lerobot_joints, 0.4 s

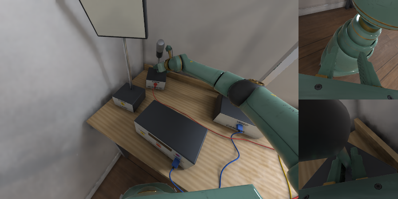R joints 82 24 -77 59 -117 32 -5, 770 -109 120, 73 46 -50, 54 -84 1, 12. L joints 75 133 -127 131 -64 65 -140, 78 323 31, 7 -81 -59, -97 -19 14, 36. Torso joints 304. Base. Head -5 48. Camera 160 -7 478, 66 -6 -75, -9 -100 0
{"right_j1.pos": 82.4, "right_j2.pos": 23.6, "right_j3.pos": -77.5, "right_j4.pos": 58.7, "right_j5.pos": -117.3, "right_j6.pos": 31.6, "right_j7.pos": -4.8, "right_grip.pos": 11, "left_j1.pos": 74.6, "left_j2.pos": 132.6, "left_j3.pos": -127.0, "left_j4.pos": 131.2, "left_j5.pos": -64.2, "left_j6.pos": 65.4, "left_j7.pos": -139.5, "left_grip.pos": 33, "t1.pos": 304.3, "forward.pos": 0.0, "left.pos": 0.0, "turn_left.pos": 0.0, "pan.pos": -5.2, "tilt.pos": 48.0}

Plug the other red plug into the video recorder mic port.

{"right_j1.pos": 81.3, "right_j2.pos": 26.2, "right_j3.pos": -78.1, "right_j4.pos": 65.4, "right_j5.pos": -127.2, "right_j6.pos": 32.6, "right_j7.pos": 6.8, "right_grip.pos": 0, "left_j1.pos": 74.7, "left_j2.pos": 132.7, "left_j3.pos": -127.3, "left_j4.pos": 131.1, "left_j5.pos": -64.2, "left_j6.pos": 65.3, "left_j7.pos": -139.8, "left_grip.pos": 33, "t1.pos": 304.8, "forward.pos": 0.1, "left.pos": 0.2, "turn_left.pos": 0.0, "pan.pos": -5.2, "tilt.pos": 48.0}
